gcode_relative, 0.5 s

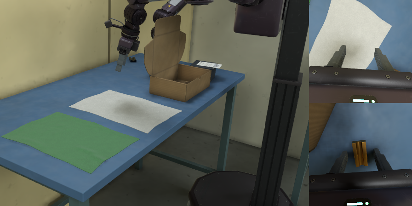R 499 -19 15, -1 0 -100, 84 54 -1, 58. L 499 381 162, 26 0 -97, 25 -97 7, 64. Base. Camera -139 1624 560, 34 -87 -37, -92 -38 5

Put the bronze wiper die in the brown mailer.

T1 G91 G1 X0.2 Y-0.4 Z-0.3 A0.2 B-0.2 C0.0 S17.9
